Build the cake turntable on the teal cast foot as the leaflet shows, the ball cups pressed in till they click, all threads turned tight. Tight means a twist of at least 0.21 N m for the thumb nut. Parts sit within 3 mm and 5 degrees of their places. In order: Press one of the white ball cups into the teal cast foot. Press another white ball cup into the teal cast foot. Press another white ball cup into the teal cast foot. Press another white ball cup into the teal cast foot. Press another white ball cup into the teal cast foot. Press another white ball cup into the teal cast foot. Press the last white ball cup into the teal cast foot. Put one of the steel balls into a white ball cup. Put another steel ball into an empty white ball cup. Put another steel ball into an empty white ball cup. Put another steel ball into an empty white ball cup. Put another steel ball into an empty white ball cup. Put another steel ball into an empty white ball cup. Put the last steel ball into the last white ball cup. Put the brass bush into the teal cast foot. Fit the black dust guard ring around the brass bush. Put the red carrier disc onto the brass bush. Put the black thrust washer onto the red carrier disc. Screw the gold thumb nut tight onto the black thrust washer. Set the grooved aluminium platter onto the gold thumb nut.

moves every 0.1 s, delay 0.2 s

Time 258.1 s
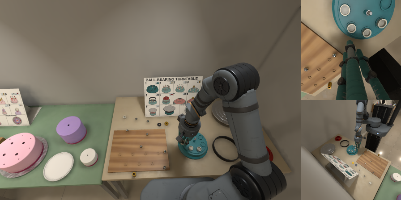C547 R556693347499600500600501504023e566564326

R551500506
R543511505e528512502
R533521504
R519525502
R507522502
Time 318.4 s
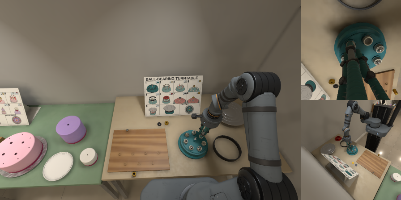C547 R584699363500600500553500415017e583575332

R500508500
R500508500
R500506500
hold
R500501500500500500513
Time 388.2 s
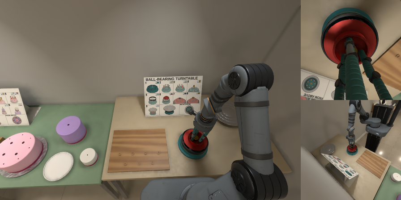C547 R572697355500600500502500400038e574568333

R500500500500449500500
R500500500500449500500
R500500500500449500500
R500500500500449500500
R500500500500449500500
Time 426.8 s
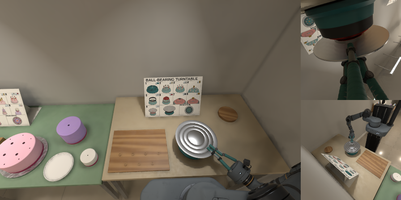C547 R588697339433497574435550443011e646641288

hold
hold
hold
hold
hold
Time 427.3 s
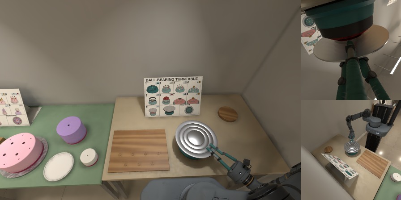C547 R588697339433497574435550443027e647641288

R500500499
R505500494
R512500486
R521498477
R527496471
R524483474e514481469
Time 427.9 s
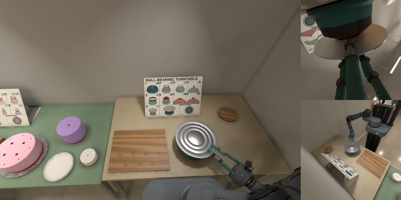C547 R590697336433497574435550443031e648641284

R516467481e517466479
R509460490
R504460495500499500500
R502465496
R502472497
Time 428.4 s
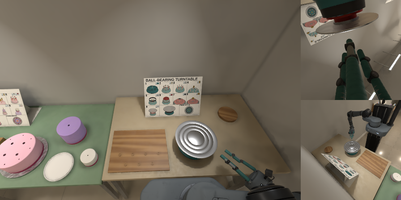C547 R601686324433498574435550443031e655629270

R501484499
hold
hold
R500499501
hold
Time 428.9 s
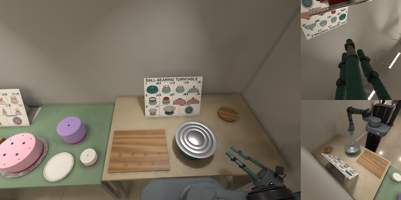C547 R602674323433498574435550442031e656617269

hold
hold
hold
hold
hold
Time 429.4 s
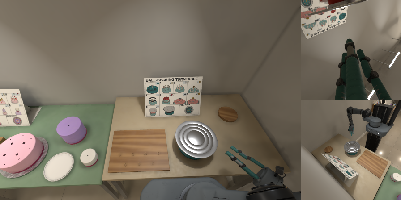C547 R602674323433498574435550442031e656617269

hold
hold
hold
hold
hold
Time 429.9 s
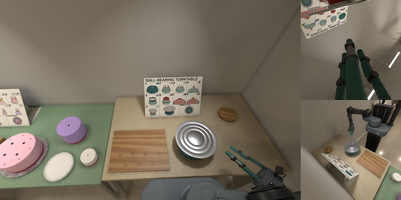C547 R602674323433498574435550442031e656617269

done
